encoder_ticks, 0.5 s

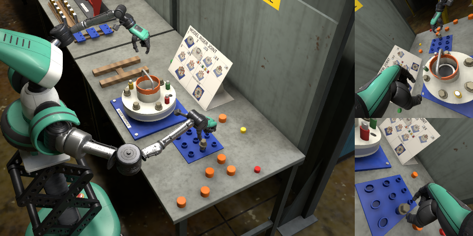R joints 83 52 -74 69 90 -57 -18, 649 -312 941, 0 -2 -100, 86 51 -1, 23, tips 15 21 124, 15 73 126, 6 43 74, -10 40 66, -21 39 60. L joints 99 49 -69 82 96 -77 -13, 589 203 1116, -1 0 -100, -69 72 1, 22, tips 15 -21 124, 15 -73 125, 6 -43 74, -10 -40 66, -21 -39 60. Torso joints 249. Base. Camera -23 -1310 2220, 34 63 -70, 88 -48 -1
2998,2640,1210,2831,3076,1395,1840,23,15,21,124,15,73,126,6,43,74,-10,40,66,-21,39,60,3173,2608,1266,2976,3144,1171,1900,22,15,-21,124,15,-73,125,6,-43,74,-10,-40,66,-21,-39,60,249,0,0,2048

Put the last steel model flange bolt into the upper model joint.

2992,2633,1211,2818,3075,1403,1828,23,15,21,124,15,73,126,6,44,74,-10,40,65,-21,39,60,3173,2608,1266,2976,3144,1171,1900,22,16,-21,124,15,-72,125,6,-44,74,-10,-40,65,-21,-39,60,249,0,0,2048
